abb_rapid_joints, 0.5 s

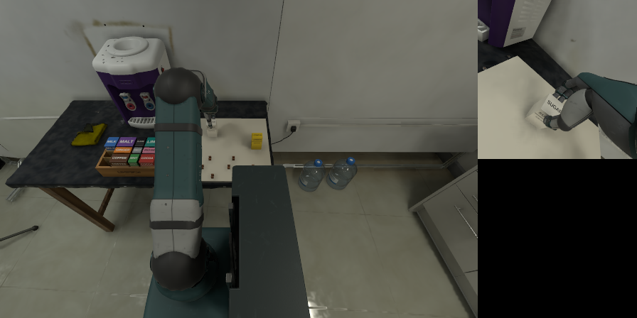R joints 90 45 90 9 0, 76 -657 857, 0 0 -100, 0 -100 0, 39, tips 15 20 124, 24 74 125, 6 74 125. Torso joints 588. Base. Head -90 52. Camera -60 98 1533, 0 -61 -79, -100 0 0
MoveAbsJ [90.0,44.5,89.9,8.5,0.3], vmax, fine, tool0;
g_MoveTo 38.8;
Set_thumb [15.3,20.0,124.1];
Set_index [23.7,73.6,125.2];
Set_middle [6.1,73.9,125.0];
Set_torso [588.0];
Set_base [0.0,0.0,0.0];
Set_head [-89.9,52.1];

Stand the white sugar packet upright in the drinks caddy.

MoveAbsJ [90.0,39.7,89.7,13.6,0.3], vmax, fine, tool0;
g_MoveTo 21.5;
Set_thumb [16.2,40.8,119.8];
Set_index [22.3,61.2,123.1];
Set_middle [6.3,63.4,122.5];
Set_base [-0.2,0.0,0.0];
Set_head [-89.8,52.1];
